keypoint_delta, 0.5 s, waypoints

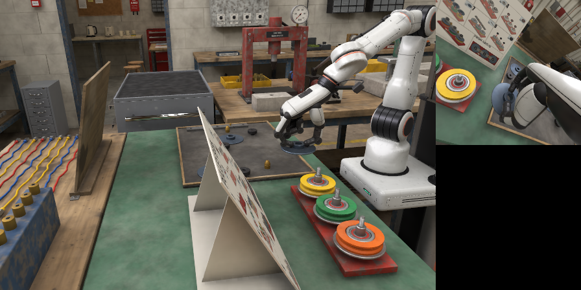R 235 402 959, 0 100 1, -100 0 -5, 15, tips 24 41 154, 25 92 155, 9 64 89, -14 61 80, -31 59 72. Base. Camera 501, -1 37 93, 100 3 0

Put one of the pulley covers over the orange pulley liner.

R522467330485500499515500500t501510497i501491497m500499501r500500500l501500500 B500500500
